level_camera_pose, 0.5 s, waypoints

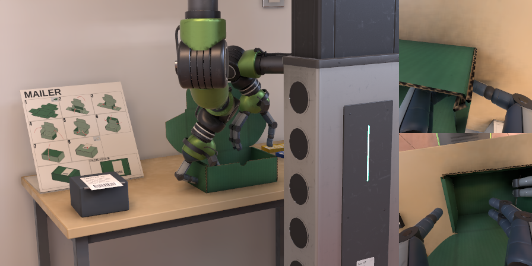R 140 389 1754, -3 100 -3, -91 -4 -41, 85, tips 0 -51 146, 12 51 146, -12 50 146. L -9 483 1677, 3 95 31, -91 15 -38, 3, tips 0 15 122, 12 -5 125, -12 -5 127. Base. Camera 492, -1 20 98, 100 3 0
R535597688497600497409496459085t500500500i500500500m500500500 L498621669503595531409515462003t500500500i500500500m500500500 B500500500

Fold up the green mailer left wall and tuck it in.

R535597689497600497409496459085 L498621669503595531409515462000t500489496i500509497m500511495
